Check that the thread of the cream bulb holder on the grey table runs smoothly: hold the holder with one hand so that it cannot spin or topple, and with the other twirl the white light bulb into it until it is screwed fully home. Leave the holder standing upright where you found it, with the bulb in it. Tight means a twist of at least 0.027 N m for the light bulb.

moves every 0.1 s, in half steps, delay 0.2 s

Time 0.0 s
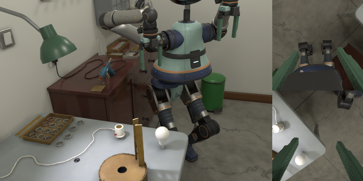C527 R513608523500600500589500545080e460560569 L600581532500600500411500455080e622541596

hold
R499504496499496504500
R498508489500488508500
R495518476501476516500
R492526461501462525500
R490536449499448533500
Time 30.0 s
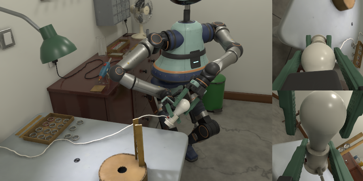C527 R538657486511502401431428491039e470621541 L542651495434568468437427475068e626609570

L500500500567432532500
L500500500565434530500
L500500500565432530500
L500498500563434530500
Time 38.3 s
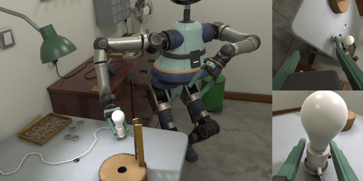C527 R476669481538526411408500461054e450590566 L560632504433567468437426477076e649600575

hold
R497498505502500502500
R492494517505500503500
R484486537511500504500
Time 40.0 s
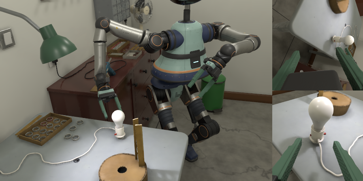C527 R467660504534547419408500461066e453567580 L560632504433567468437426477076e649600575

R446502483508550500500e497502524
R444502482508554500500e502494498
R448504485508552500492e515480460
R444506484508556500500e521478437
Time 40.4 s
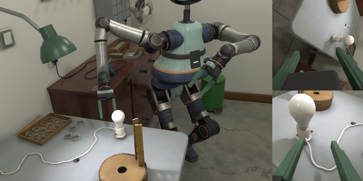C527 R459661501512551415401501486056e453567584 L560632504433567468437426477076e649600575

R440508483509560498500e524482434
R440508483509562496500
R440508483509564496500
R444510484507564495500
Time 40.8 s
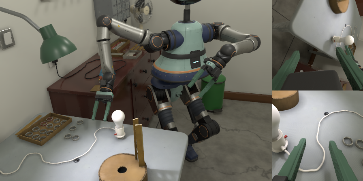C527 R447662497479557421403501526048e456563574 L560632504433567468437426477076e649600575

R444512484507564495500
R448512485508562493500
R452512486506560493500
R461510490506552493500
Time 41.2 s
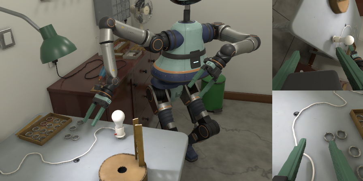C527 R435665493449563442425501566048e461564561 L560632504433567467437426477076e649600575

R475508495503536495500
R486504497501522496500
hold
R498500500500502500500
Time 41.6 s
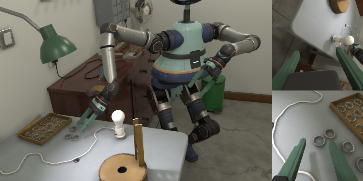C527 R427667490434568466454500589048e463569553 L560632504433567468437426477076e649600575

hold
R500500500500500500497
R498504500503502495500
R494508499507502485500
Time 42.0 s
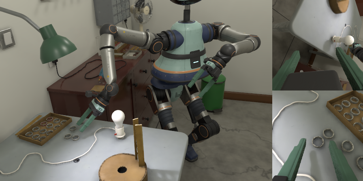C527 R426667490434568469457500590048e463570552 L560632504433567468437426477076e649600575

R488516499512504474500
R484522499516506463500e481520514
R482528496518508453500e467544522
R482530496521508447500e466568515
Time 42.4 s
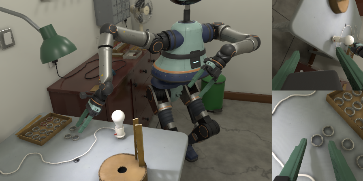C527 R424670490443578475460499592045e463570552 L560632504433567468437426477076e649600575

R489528496518504453500
R496520497514502464500
R496512499508502479500
R498504502504500491500
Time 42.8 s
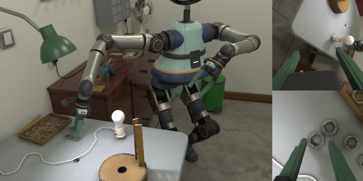C527 R421675488473596489464500593045e456583555 L560632504433567468437426477076e649600575

hold
hold
hold
R495508495500500502500
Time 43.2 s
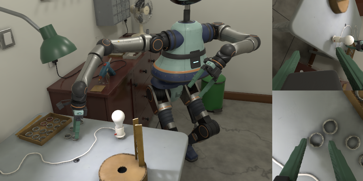C527 R421676488480598492464500593045e455590555 L560632504433567468437426477076e649600575

R493516492
R495522495
R496520497
R500512500
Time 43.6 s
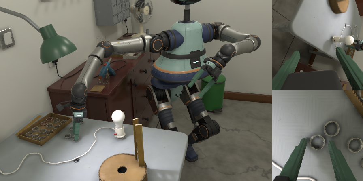C527 R420678487479597492464500593045e455592554 L560632504433567468437426477076e649600575

R500504500
hold
R500500500500500502486
hold
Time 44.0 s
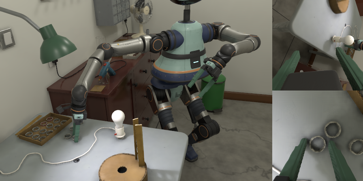C527 R420680487479597492464500593045e455595554 L560632504433567468437426477076e649600575

hold
hold
hold
R500500500500500498496
hold
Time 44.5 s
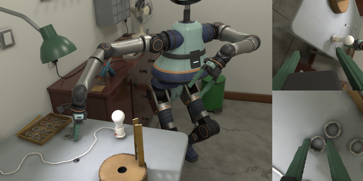C527 R420680487478597491464500593034e455594554 L560632504433567468437426477076e649600575

hold
R504492503
R508484510500506500500
R511484517500528500500
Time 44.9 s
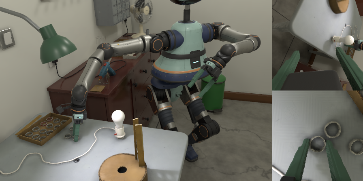C527 R420680487479597492464500593034e455595554 L560632504433567468437426477076e649600575

R510490519500552500500
R510496519500570500500
R512500521500582500500
R513502523500590500500
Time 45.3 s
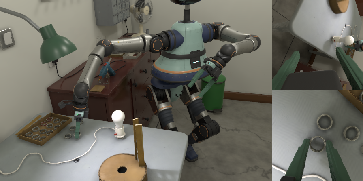C527 R422677490477597498490500599034e455590554 L560632504433567468437426477076e649600575

R513504523500590502500
R513504523500590502500
R514504521500588500500
R514506521500590500500
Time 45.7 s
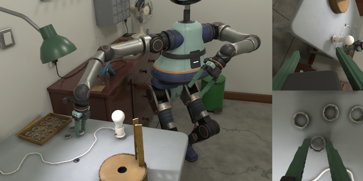C527 R425677495480597512552500585034e455598553 L560632504433567468437426477076e649600575

R514506521500586502500
R511504517500570502500
R508506512500550500500
R505510507500528500500
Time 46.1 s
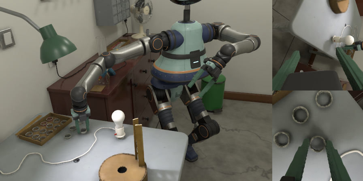C527 R427678499491597521593501537034e457606552 L560632504433567468437426477076e649600575

R504510503500512500500
R502508500
R500504500500500500513
R500504500
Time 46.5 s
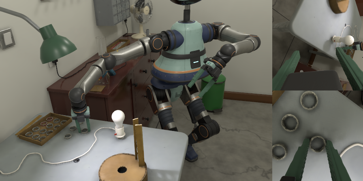C527 R428680500496597522598500519034e457608552 L560632504433567468437426477076e649600575

hold
hold
hold
R502496500502492500500
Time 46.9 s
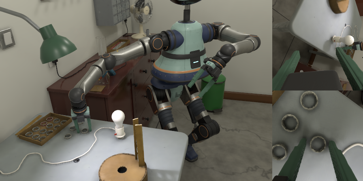C527 R428680500495597522598500519047e457608552 L560632504433567468437426477076e649600575

R500488500506480501500
R498480500511460504500
R498480500515440505500
R496486499517428508500
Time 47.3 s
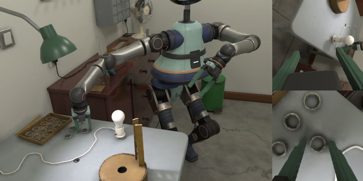C527 R428678500492597524596501529047e457608552 L560632504433567468437426477076e649600575

R496490499516422512500
R495492497515420515500
R495494495515418517500
R497496493512418519500
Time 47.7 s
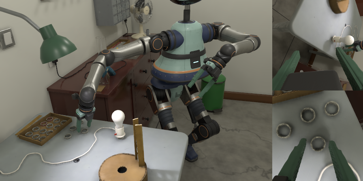C527 R427676500470592526567501574047e456603553 L560632504433567468437426477076e649600575

R497496495508420520500
R497496495504420521500
R499498496502420521500
R499498494500420520500
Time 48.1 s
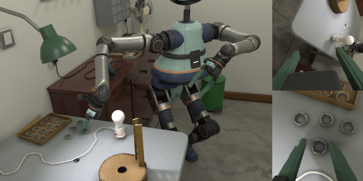C527 R427675500446584506512500599047e456586554 L560632504433567468437426477076e649600575

R499500494496418520500
R501500494492424517500
R503502496491430514500e484490539
R505502497494446511500
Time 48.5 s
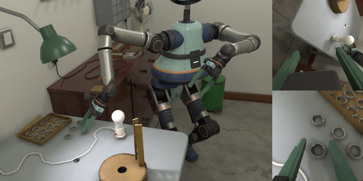C527 R426675499440575470455500589047e459572556 L560632504433567468437426477076e649600575

R505502497494464507500
R500500498497480505500
R500500498
hold
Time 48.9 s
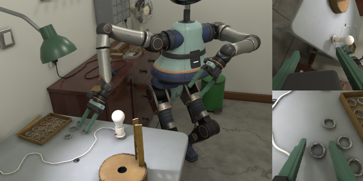C527 R427675499450569447427500568047e457571563 L560632504433567468437426477076e649600575

hold
R501508504
R502516509
R503520507500500498500
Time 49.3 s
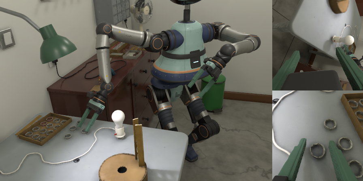C527 R427675499451568446426500567047e456571563 L560632504433567468437426477076e649600575

R502518502
R500510500
R500504500
hold
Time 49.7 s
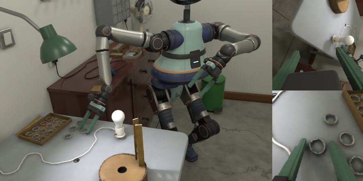C527 R428679500451569446426500567047e455573563 L560632504433567468437426477076e649600575

hold
R500500500500500500484
hold
hold
hold
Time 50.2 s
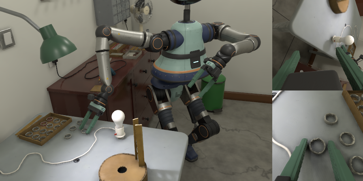C527 R428680500451569446426500567039e455574563 L560632504433567468437426477076e649600575

hold
R500500500500500500496
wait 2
R496488497500502500500
R491478492500506502500
R481472482500514502500
R469472473498522500500
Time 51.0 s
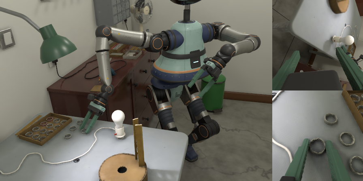C527 R427679500451568446426500567035e456573563 L560632504433567468437426477076e649600575

R455480460498534500500
R447490452500544502500
R443500449500550500500
R443504451498550500500
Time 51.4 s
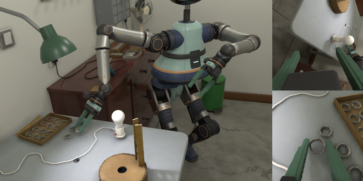C527 R421673494442568454438500578035e457573560 L560632504433567467437426477076e649600575

R444508456498548500500
R448514465500544500500
R464522478500534500500e515636487
R482528490502520500500
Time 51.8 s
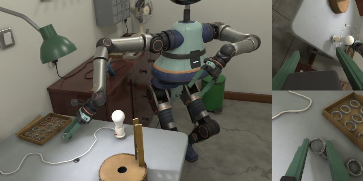C527 R409674482430568477470501595035e455592554 L560632504433567467437426477076e649600575

R494520491
R499516496500502502500
R498508498
hold
